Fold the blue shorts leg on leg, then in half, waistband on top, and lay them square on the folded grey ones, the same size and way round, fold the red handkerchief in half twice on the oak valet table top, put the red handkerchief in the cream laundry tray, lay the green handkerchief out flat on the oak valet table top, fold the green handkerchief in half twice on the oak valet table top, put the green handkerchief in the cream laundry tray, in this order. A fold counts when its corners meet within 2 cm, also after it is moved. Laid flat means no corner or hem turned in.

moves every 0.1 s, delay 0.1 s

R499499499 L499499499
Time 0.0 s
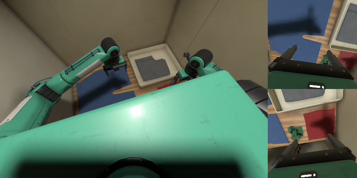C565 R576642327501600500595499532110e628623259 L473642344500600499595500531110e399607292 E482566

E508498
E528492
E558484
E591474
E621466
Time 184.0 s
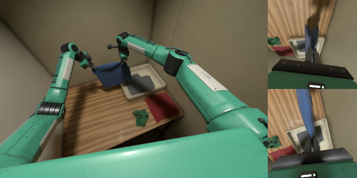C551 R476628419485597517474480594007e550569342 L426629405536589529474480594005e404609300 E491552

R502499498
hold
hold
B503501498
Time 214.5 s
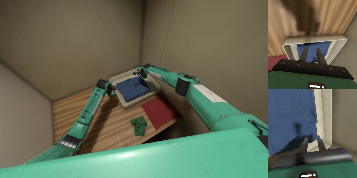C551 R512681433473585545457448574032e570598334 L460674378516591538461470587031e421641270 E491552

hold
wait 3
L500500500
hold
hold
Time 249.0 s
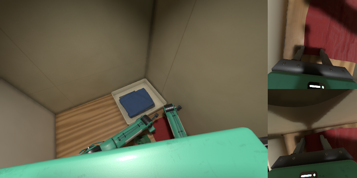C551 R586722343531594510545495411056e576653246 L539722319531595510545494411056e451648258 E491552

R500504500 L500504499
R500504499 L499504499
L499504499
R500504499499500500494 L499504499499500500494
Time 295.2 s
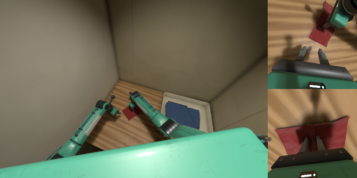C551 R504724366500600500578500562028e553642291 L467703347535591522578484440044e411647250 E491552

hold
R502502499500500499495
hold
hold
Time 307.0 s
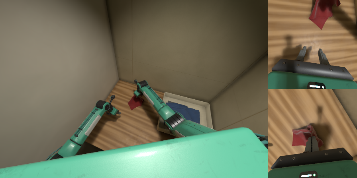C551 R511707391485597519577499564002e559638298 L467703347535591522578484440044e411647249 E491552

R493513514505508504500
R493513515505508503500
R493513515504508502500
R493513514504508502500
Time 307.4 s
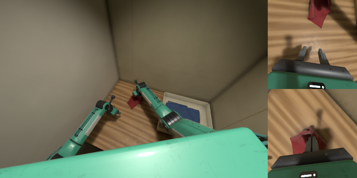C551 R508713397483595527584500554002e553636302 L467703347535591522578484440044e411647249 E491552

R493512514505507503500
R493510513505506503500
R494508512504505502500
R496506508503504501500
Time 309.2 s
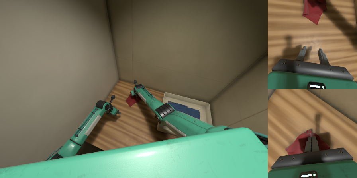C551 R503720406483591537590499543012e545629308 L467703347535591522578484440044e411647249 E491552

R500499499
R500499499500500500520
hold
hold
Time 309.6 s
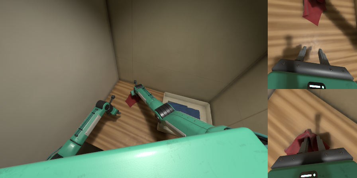C551 R503720406483592537590499543040e545629309 L467703347535591522578484440044e411647249 E491552

hold
R501494498500500500510
R501488497499500500500
R502482496497501499500
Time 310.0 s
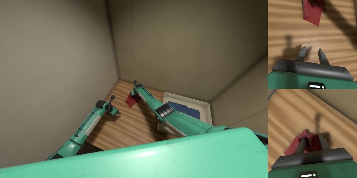C551 R503719406483592536590500543050e545629308 L467703347535591522578484440044e411647249 E491552

R502477496496501499500
R503474494494500498500
R505474488491500496500
R507475484489500494500
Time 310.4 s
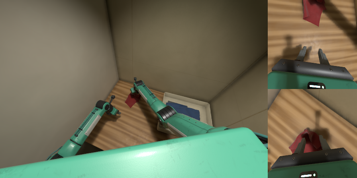C551 R504708403487595528591500542050e549632306 L467703347535591522578484440044e411647249 E491552

R508477481488500494500
R509481480487500494500
R509486480487500494500
R509490482488500495500
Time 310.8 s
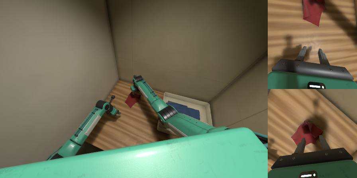C551 R508701396495599510591500543050e550631307 L467703347535591522578484440044e411647249 E491552

R508494483489500495500
R507496485491500496500
R505497488493500497500
R504498492496500498500
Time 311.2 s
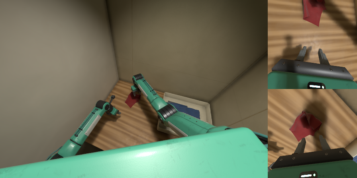C551 R510699390501600497590500543050e550630308 L467703347535591522578484440044e411647249 E491552

hold
hold
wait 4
R500499500
hold
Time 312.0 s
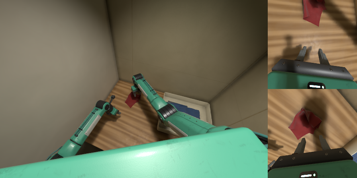C551 R511699389502600496590500543050e549630308 L467703347535591522578484440044e411647249 E491552

hold
hold
B502496495
B506487481
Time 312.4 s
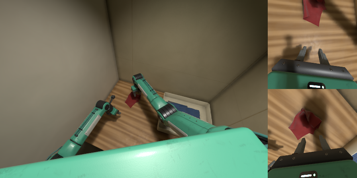C551 R511699389502600496590500543050e550630309 L467703347535591522578484440044e412647249 E491552

B510476466
R506501501 B511471461
B509476469
hold
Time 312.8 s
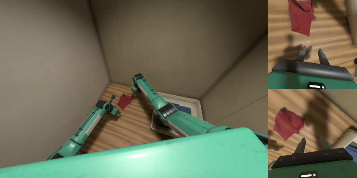C551 R511699389502600496591500543050e547630308 L467703347535591522578484440044e410647247 E491552

hold
hold
R494497497500500499500
hold
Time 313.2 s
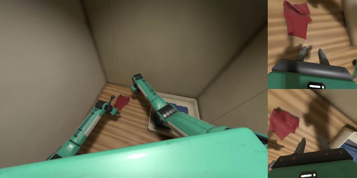C551 R511698389502600496590500543050e551630309 L467703347536591522578484440044e412647250 E491552

hold
hold
hold
hold
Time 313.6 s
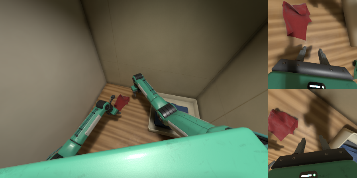C551 R510699389502600495591501542050e548630308 L466703347535591522578484440044e410647248 E491552

R498498497
R500499499
R501500500500499500500
R501500499500496501500
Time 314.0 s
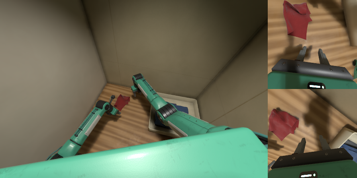C551 R511699389502600495590500543050e549630309 L467703347535591522578484440044e411647249 E491552

R500501497500492503500
R500502496500486504500
R499503496500481506500e501502498
R499504495501477507500e501503496
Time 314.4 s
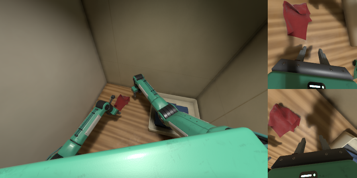C551 R510700388497600495581505559050e551631308 L467703347535591522578484440044e411647249 E491552

R498505494502474508500e503504495
R499505494503471508500e505504495
R499505495504469509500e505505495
R499504495505469509500e505505495
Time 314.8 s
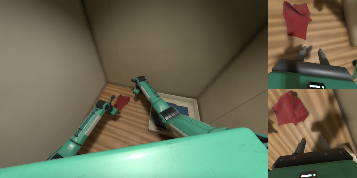C551 R510703387488599496554510583050e552633305 L467703347535591522578484440044e411647249 E491552

R500504495505471508500e506505495
R500503495506473508500e505504495
R500502496506475507500e505503496
R500502496506479506500e504502496
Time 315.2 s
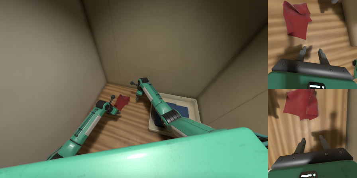C551 R510704385478597496515507599050e555636302 L467703347535591522578484440044e411647249 E491552

R500501497505483505500e502502498
R500500498504488503500
R500500498503494502500
R501499498501498501500
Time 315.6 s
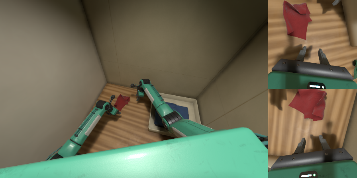C551 R509705385473596497492500600050e557637300 L467703347535591522578484440044e411647249 E491552

hold
hold
hold
L501499501499496501500
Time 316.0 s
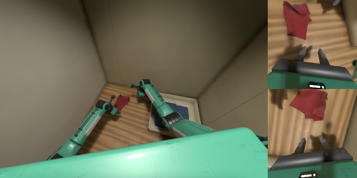C551 R509705384472596497492500600050e557637300 L467703347535591522578484440044e411647249 E491552

R500499499 L501499503498492502500
L502500505498488502500
L502500506497486503500
L502500506497484503500
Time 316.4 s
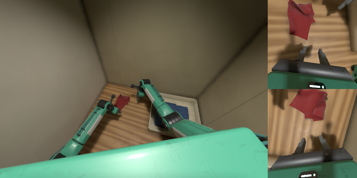C551 R509705384472596497492500600050e557637300 L467703349529593524587485453044e415648250 E491552

L501500507497484503500
L501501507496483504500
L501501508496483504500
L501501507496483504500
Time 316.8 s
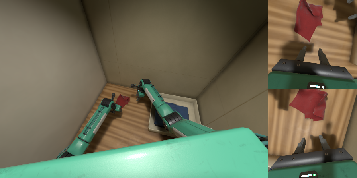C551 R509705384472596497492500600050e557637300 L468703352520595525595487473044e421649252 E491552

L501502507497483504500
L501501507497483503500
R500499499 L500502507496483503500
L500501507496483503500
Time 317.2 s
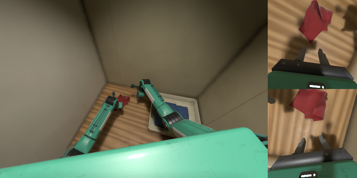C551 R509705384472596497492500600050e557637300 L468705356508597522600492501044e431649256 E491552

L501502507496483503500
L502503507496484502500
L502504507495484500500
L501506507495483499500
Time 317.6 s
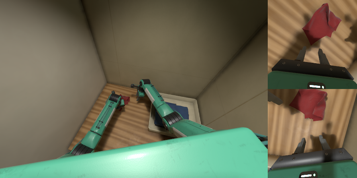C551 R509705384472596497492500600050e557637300 L468706359501598518597495523044e436648260 E491552

L501508507495483499500
L501509508495483499500
L501510508495483499500
L501512508495483498500
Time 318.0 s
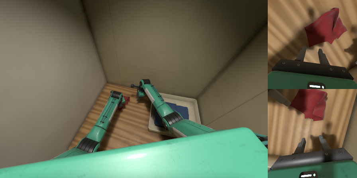C551 R509705384472596497492500600050e557637300 L468710363499599510588496546044e443645267 E491552

L501512507495484498500
L501511507496485499500
L501510505496487499500
L500508504497490499500
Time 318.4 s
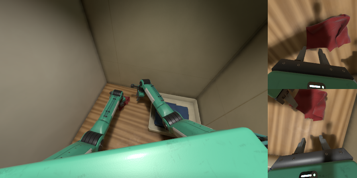C551 R509705384472596497492500600050e557637299 L469716366500600502574499567044e449639276 E491552

L500505503498493500500
L500503501499496500500
hold
hold
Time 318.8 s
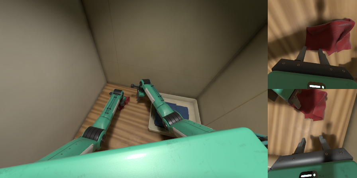C551 R509705384472596497492500600050e557637299 L469718367500600500569500572044e450637279 E491552

hold
L499502499
L498505499
L498508499
L499510499500501500500
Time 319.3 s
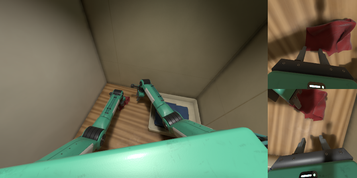C551 R509705384472596497492500600050e557637299 L469719368500600500569500572044e450637280 E491552

L499508500
L499505499
L499502499501500500500
hold
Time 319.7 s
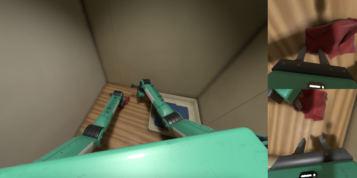C551 R509705384472596497492500600050e557637299 L468723368500600500570500572044e450636282 E491552

hold
hold
L500499499
L500501499
